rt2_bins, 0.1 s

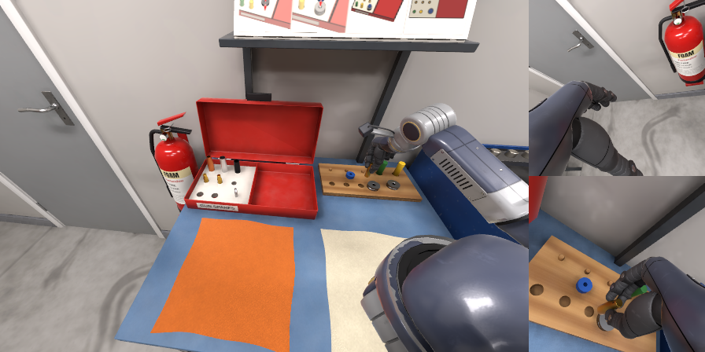R 409 -541 956, 0 0 -100, 81 -59 0, 8, tips 15 35 124, 24 58 125, 6 57 125, -10 43 56, -22 42 51. L 494 319 1178, 0 0 -100, -100 0 0, 96, tips 15 12 123, 21 -106 124, 4 -106 125, -13 -107 122, -28 -104 102. Base. Head -24 42. Camera 109 -35 1352, 68 -30 -67, -41 -91 0

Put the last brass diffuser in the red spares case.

0 134 141 130 128 128 130 255 128 128 128 128 128 128 128 128 128 128 128 128 128 128 128 128 128 128 128 128 128 0 128 128 128 128 128 128 128 128 128 128 128 128 128 128 128 128 128 128 128 128
